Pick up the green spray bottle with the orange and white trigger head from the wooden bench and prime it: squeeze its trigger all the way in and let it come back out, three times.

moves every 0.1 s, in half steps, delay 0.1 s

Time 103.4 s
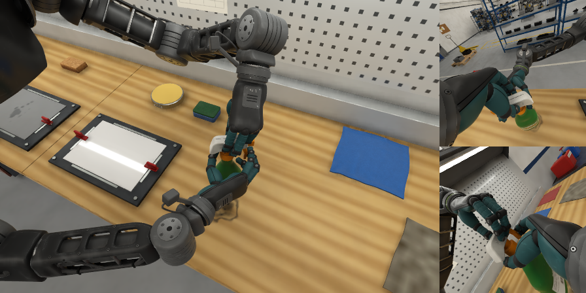C552 R500616333500512599600500500061t515519625i521596625m504594625r488569621e386612279 L501604334476597500498500600018t515471624i523438625m507437625r490457555e463597419

Rt500500499i500497501r500503501
Rt501512497i499488502m500494500r500523500
Rt503527491i499478501m500489500
Rt504539484i499472499m500486499
hold
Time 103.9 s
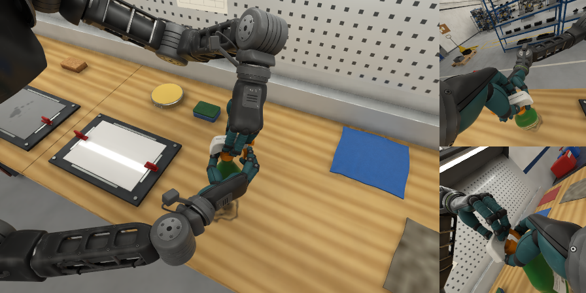C552 R500616333500512599600500500052t515524624i521593626m504590625r488584622e386612279 L501604334476597500498500600018t515471624i523437625m507437625r490457555e463597419

Rt505535484i499473496m500491498r500496500 L500496500
Rt505530487i499471496m501492499r500494500
Rt505530487i499470496m501493499r500493500 Lt505473490i499514495
Rt503524490i500477498m500497499r500497500
Rt501508497i500493500m500501500r500502500
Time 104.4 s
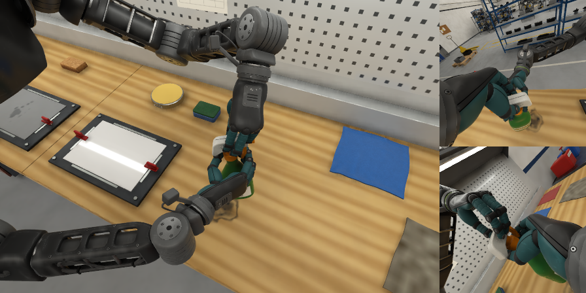C552 R500616334500512599600501500032t515534622i520588625m504575624r488583621e386612280 L501604333476597499498500600018t514470624i523438625m507437624r490457555e463597419

Rt500499499i500501500m500505500r500505500
Rt500497500i500503500m500507501r500507500
Rt499498499i500503500m500507500r500507500
Rt499476501i500511500m501517501r500513500
Rt499468500i500511499m501520500r500511500 Lm498513494
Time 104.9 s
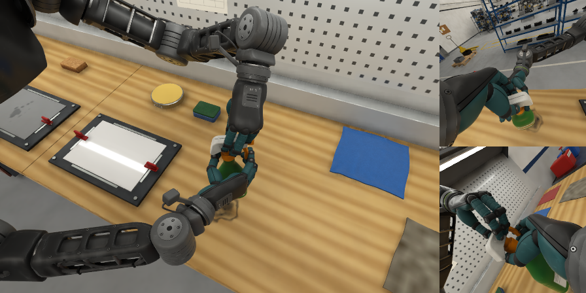C552 R500616333500512599600501500049t516526623i521597624m503584624r488589621e386612279 L501604333476597500499500600018t515470624i525438625m507437625r490457555e463597419

Rt500472500i500508498m502519500r500506500
Rt500490500m501511499r500498500
Rt500501501m500496501r500496500
Rt500503501m500490501
hold
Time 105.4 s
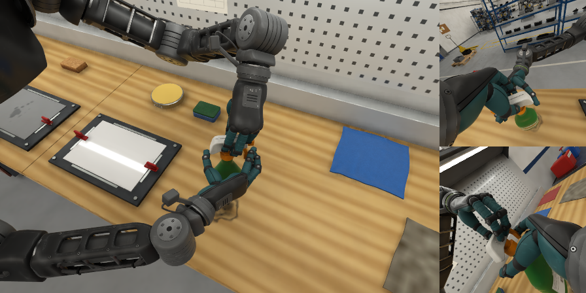C552 R500616333500512599600500500092t515497624i521605624m504605625r488596622e386612279 L501604334476597500499500600018t515471624i524438625m506437625r490457555e463597419

Rm500495500
hold
hold
hold
Ri501504498
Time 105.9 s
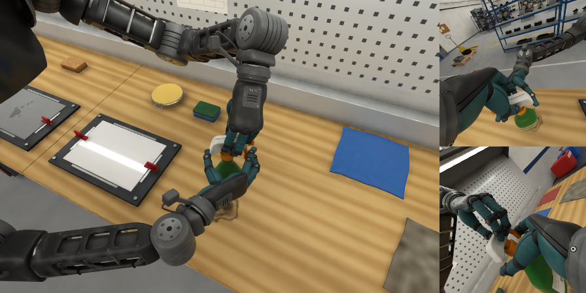C552 R500616333500512599600500500086t515499625i521605624m504595625r488595622e386612279 L501604334476597500499500600018t515471624i524438625m506437625r490457555e463597419

hold
hold
hold
Ri500504498
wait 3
Ri500505498
Lt505472489m499512495
Ri500503499
Ri500497501
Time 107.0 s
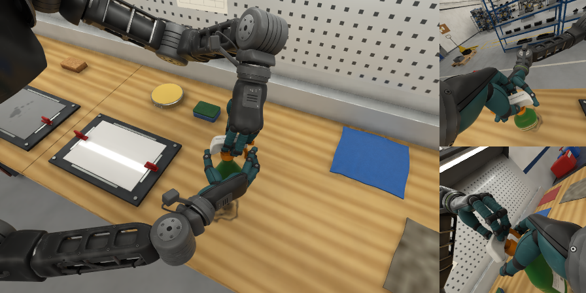C552 R500616333500512599600500500087t515499625i521607624m504595625r488595621e386612279 L501604334476597500498500600018t515471624i524438625m506437625r490457555e463597419

Ri500493502
Ri500492502
Ri500492501m499499500
Ri500494500
Ri500494500m500499500
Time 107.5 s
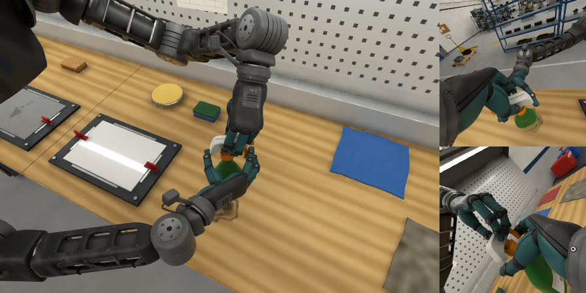C552 R500616333500512599600500500082t515499625i521598626m504595625r488595621e386612279 L501604334476597500499500600018t516471624i524437625m505437625r490457555e463597419

Ri500495500
Ri500496500
hold
Ri500497500
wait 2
Rt500510500m500488500r500488500
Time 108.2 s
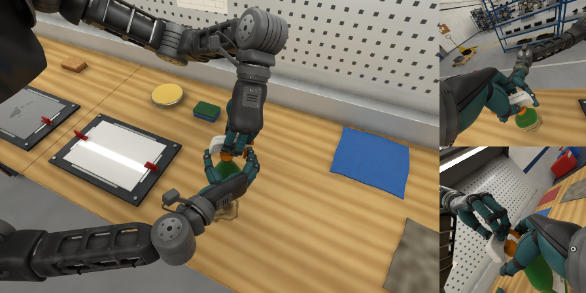C552 R500616333500512599600500500080t515499625i521595625m504594625r488595621e386612279 L501604334476597500499500600018t516471624i524437625m505437625r490457555e463597419

Ri500498501 Lt503473490i497515495m500512495
Rt500510500m500501500r500488500
Rt500509499i500499500r500488500
Rt500509500i500501500r500488500
Rt500509500r500488500
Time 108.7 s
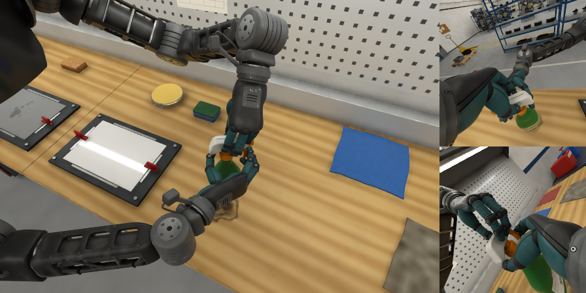C552 R500616333500512599600500500066t515513624i521595625m504593626r488577622e386612279 L501604334476597500499500600018t516471624i524437625m506437625r490457555e463597419

Rt500510500r500488500
Rt500509500i500499500r500495500
Rt500509500r500495500
Rt501510497i500490501m500495499r500524500
Rt503525492i499480501m500489499
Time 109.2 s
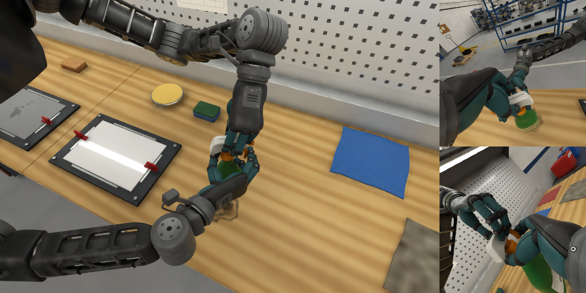C552 R500616333500512599600500500058t515523625i521597625m504594625r487565622e386612279 L501604334476597500498500600018t516471624i524437625m506437625r490457555e463597419

Rt504536485i499472500m500484499
Rm500489499
Rt505535485i499473497m500490499r500496500
Ri499471496m500492499r500493500
Rt505532486i499471495r500493500
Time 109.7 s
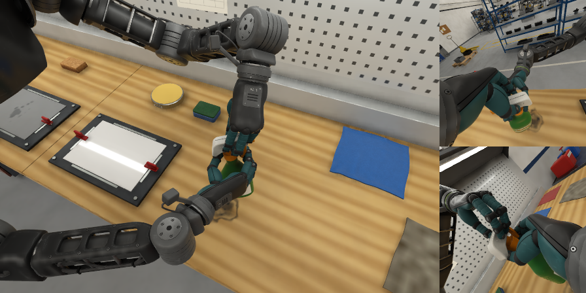C552 R500616333500512599600500500036t515533622i521588626m504579624r487586622e386612280 L501604333476597499498500600018t516471624i524437625m506438624r490457555e463597419

Rt505533484i499470495r500495500
Rt502518494i500485499m501500500r500499500 Lt502472490
Rt500499500i500500501m500502500r500503500
Rt500497500i500502500m500505500r500506500
Rt500496500i500503501m500506501r500508500
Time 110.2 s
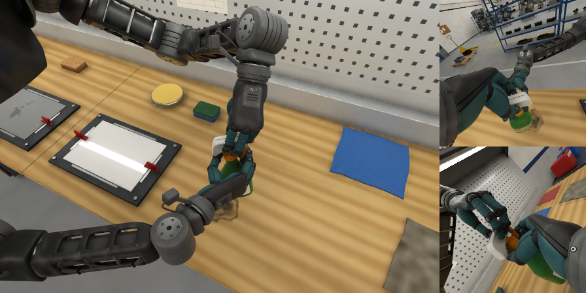C552 R500616333500512599600501500040t515530623i521592625m504577624r487583622e386612279 L501604333476597499499500600018t515471624i524437625m506437625r490457555e463597419

Rt499486500i500505500m501510500r500511500
Rt499472500i500507500m501518500r500514500
Rt499470500i500506500m502519500r500509500
Rt500484500i500506499m502517500r500501500
Rt500497500i500504498r500496500
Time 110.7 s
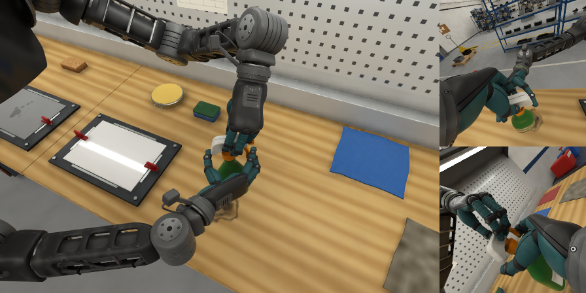C552 R500616333500512599600500500089t515498624i521605624m504600625r487599622e386612279 L501604334476597500499500600018t514471624i524438625m506437625r490457555e463597419

Ri500502499m500495500
Ri500497501m499491500
Ri500496501m499491500
Ri500496501
Ri500497500
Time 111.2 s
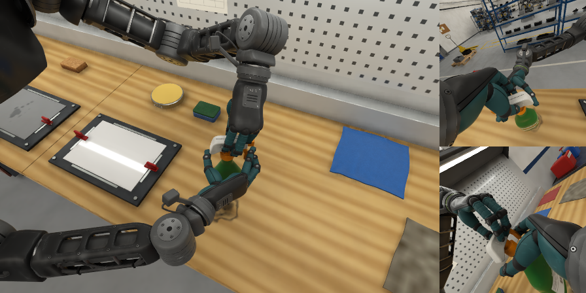C552 R500616333500512599600500500085t515499624i521602626m504595625r487595622e386612279 L501604334476597500499500600018t515471624i524438625m506437625r490457555e463597419

hold
Ri500500499
Ri500500498
hold
Ri501502497
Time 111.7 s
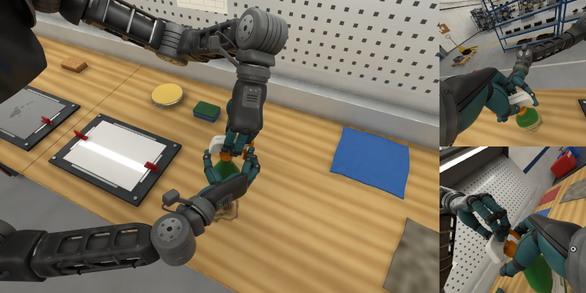C552 R500616333500512599600500500083t515499624i521599626m504595625r487595622e386612279 L501604334475597500499500600018t514470624i524438625m506437625r490457555e463597419

Ri501503499
Ri500500501m500499501
Ri500495502
Ri500493501
hold
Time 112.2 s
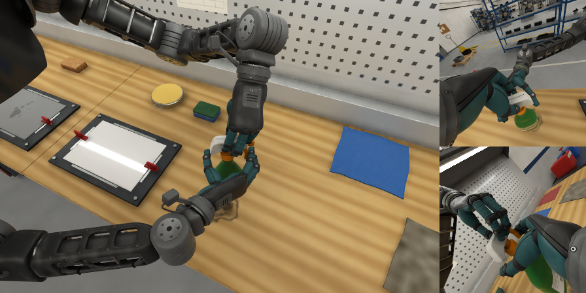C552 R500616333500512599600500500083t515499624i521598625m504595626r487595622e386612279 L501604334476597500498500600018t514470624i524438625m506437625r490457555e463597419

Ri500496500m500499500
R501498484t500494500i500504501m500506500r500507500
R501494454i500506500
R502490423
R501488404
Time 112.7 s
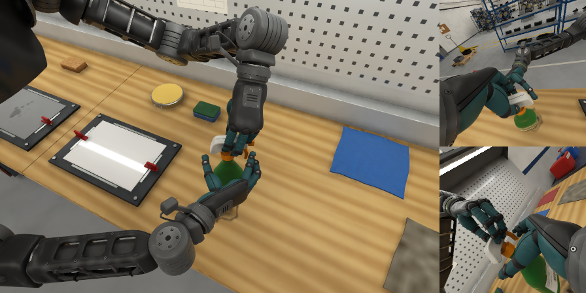C552 R500615327500512599600500500092t515493624i521601626m504600626r487601622e386611278 L501604334476597500498500600018t514470624i524438625m506437625r490457555e463597419

R501488398i500502499
R503488399i500503499
R502488407 L504496507500494500500t505473489m500513494
R502490417 L509498519500484500500
R501492432 L512498531500476500500
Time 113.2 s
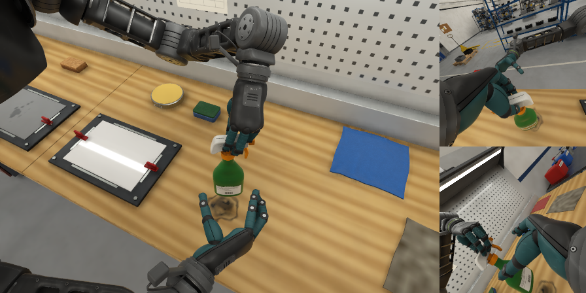C552 R500612301500512599600500500091t515493624i521597627m504601626r487601622e387606268 L502604335476597499495500600018t515471624i524438625m506437625r490457555e463597420

R501494446 L514498537500470500500
R502496465 L517498541500464500500
R501498484 L517498542500464500500
L516498544502464501500
L517498542502464501500
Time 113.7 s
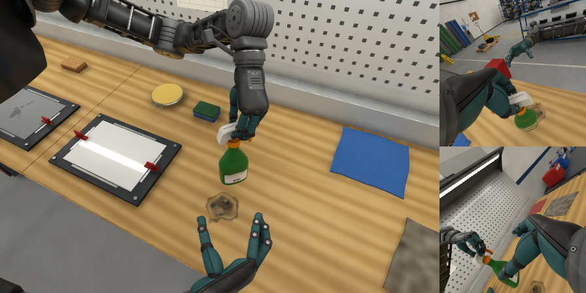C552 R500611291500512599600500500091t515493624i521597627m504601626r487601622e389602264 L505605345477597492466500594018t515470624i524437625m506437625r490457555e458599431

L517498542500464500500
L517498542500464500500
L517498542500464500500
L517498542500464500500
L517498542501464498500
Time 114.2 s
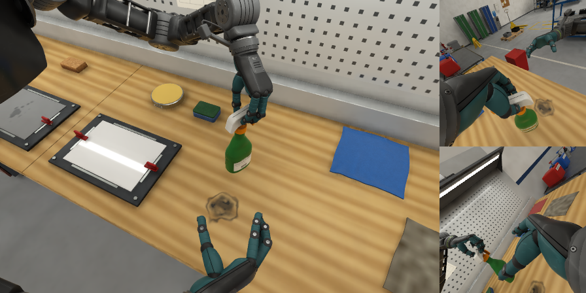C552 R500611291500512599600500500091t515493624i521597627m504601626r487601622e389602264 L510605356481597484437500577018t515470624i524437625m506437625r490457555e452599442

L517498542501464498500
L517498542500464500500
L517498542500464500500
L517498542502464501500
L517500542502464501500
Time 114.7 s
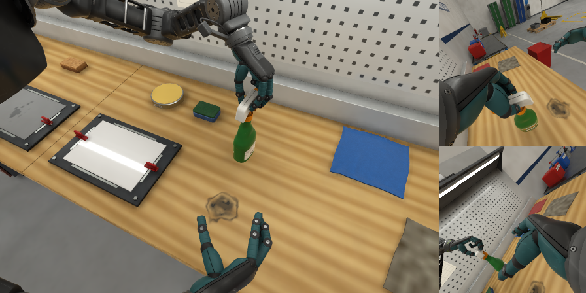C552 R500611291500512599600500500091t515493624i521597627m504601626r487601622e389602264 L514605367488597479415500552018t515470624i524437625m506437625r490457555e446599450

L515498542500464500500
L515498542500464500500
L517498542500464500500
L517498542501464498500
L515498542502464499500
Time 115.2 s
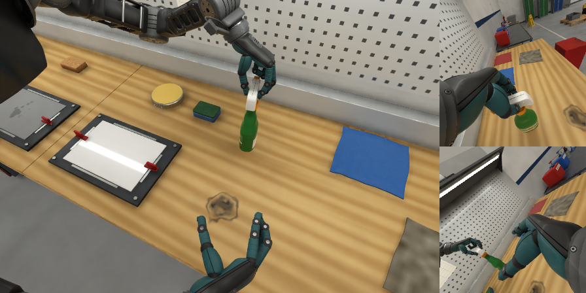C552 R500611291500512599600500500091t515493624i521597627m504601626r487601622e389602264 L519606378495597475402500521018t516470624i524437625m506437625r490457555e441599455

L515498542502464501500
L517498541500464500500
L517498541500464500500t503473490i497516494
L515498542500464500500
L515498542502464501500
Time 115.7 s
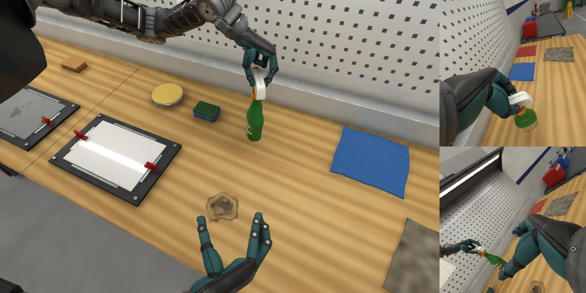C552 R500611291500512599600500500091t515493624i521597627m504601626r487601622e389602264 L523606389503597475401500487018t515470624i523437625m506437625r490457555e439601456

L515498540502464501500
L517498541501462498500
L515498540501462498500
L515498540500464500500
L517498541502464501500
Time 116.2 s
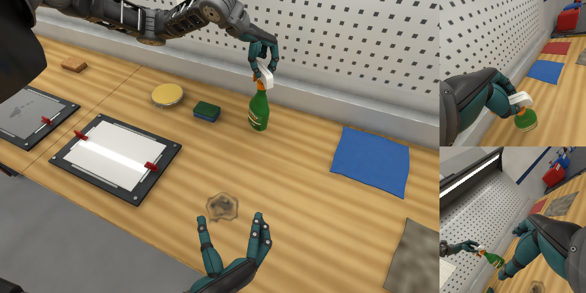C552 R500611291500512599600500500091t515493624i521597627m504601626r487601622e389602264 L527607400512597478411501455018t515471624i523437625m506437625r490457555e439602455

L517498542502464501500
L515498540500464500500
L515498540500464500500
L515510536502468501500
L512532529502474501500e497506497
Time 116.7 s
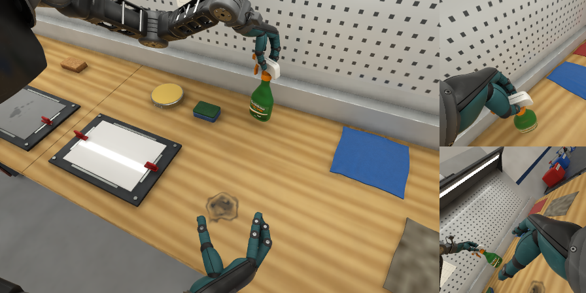C552 R500611291500512599600500500091t515493624i521597627m504601626r487601622e389602264 L532607411518597483431500428018t515471624i523437625m506437625r490457555e441602452

L507548519500482500500e487510500
L502554509
L501546504
L501534502
L502520501
